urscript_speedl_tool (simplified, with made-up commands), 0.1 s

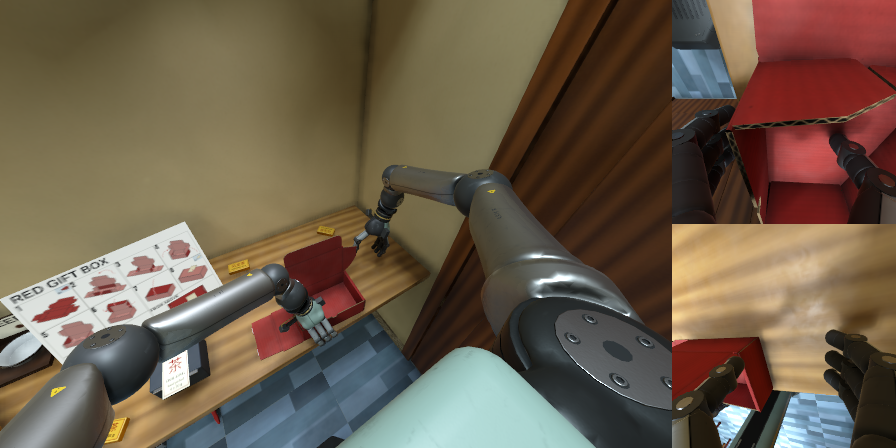R 116 655 601, -30 94 -15, 88 33 34, 84, tips 0 -51 145, 23 50 146, 0 50 147, -23 50 147. L -48 750 365, 30 94 15, -45 0 90, 95, tips 0 57 145, 23 -56 147, 0 -56 147, -23 -56 147. Base. Camera 1549, 0 66 75, 100 0 0

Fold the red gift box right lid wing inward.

right: speedl(in_tool([-0.024, -0.064, 0.042, 0.06, -0.02, -0.01]), a=5)
right: rq_move(85)
right: set_thumb([0.000, 0.000, 0.000])
right: set_index([0.000, 0.000, 0.000])
right: set_middle([0.000, 0.000, 0.000])
right: set_ring([0.000, 0.000, 0.000])
left: speedl(in_tool([-0.001, -0.002, -0.004, 0.03, -0.02, 0.00]), a=5)
left: rq_move(59)
left: set_thumb([0.000, 0.011, 0.003])
left: set_index([0.000, 0.000, 0.000])
left: set_middle([0.000, 0.000, 0.000])
left: set_ring([0.000, 0.000, 0.000])
set_base([0.000, 0.000, 0.00])
